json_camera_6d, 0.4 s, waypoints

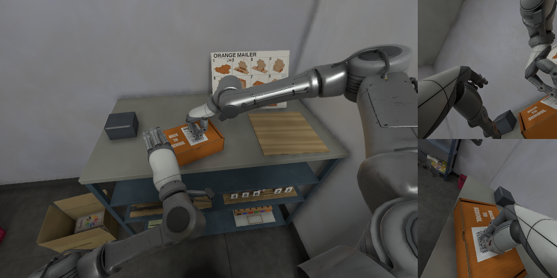R -44 -12 703, -1 72 69, -98 -16 15, 0, tips 18 47 133, 23 55 135, 6 49 132, -11 55 131. L -145 33 538, -40 -20 89, 21 93 31, 104, tips 9 10 133, 25 -112 135, 6 -113 136, -12 -113 131. Base. Head -19 43. Camera 1404, 0 -72 -69
{"right": {"position": [-0.044, -0.012, 0.703], "rotation": [-0.216, 0.672, -0.708, -0.976, -0.156, 0.149], "gripper": 0.000, "thumb": [0.018, 0.047, 0.133], "index": [0.023, 0.055, 0.135], "middle": [0.006, 0.049, 0.132], "ring": [-0.011, 0.055, 0.131]}, "left": {"position": [-0.145, 0.033, 0.538], "rotation": [0.892, -0.309, 0.330, 0.208, 0.929, 0.306], "gripper": 0.104, "thumb": [0.009, 0.010, 0.133], "index": [0.025, -0.112, 0.135], "middle": [0.006, -0.113, 0.136], "ring": [-0.012, -0.113, 0.131]}, "base": [0.000, 0.000, 0.000], "head": [-0.330, 0.759]}

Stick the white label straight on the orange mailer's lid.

{"right": {"position": [-0.044, -0.015, 0.705], "rotation": [-0.217, 0.673, -0.708, -0.976, -0.151, 0.156], "gripper": 0.004, "thumb": [0.016, 0.032, 0.135], "index": [0.028, 0.068, 0.138], "middle": [0.007, 0.067, 0.138], "ring": [-0.011, 0.067, 0.134]}, "left": {"position": [-0.146, 0.032, 0.540], "rotation": [0.892, -0.309, 0.330, 0.209, 0.929, 0.304], "gripper": 0.104, "thumb": [0.009, 0.010, 0.133], "index": [0.025, -0.112, 0.135], "middle": [0.006, -0.113, 0.136], "ring": [-0.012, -0.113, 0.131]}, "base": [0.000, 0.000, 0.001], "head": [-0.328, 0.759]}
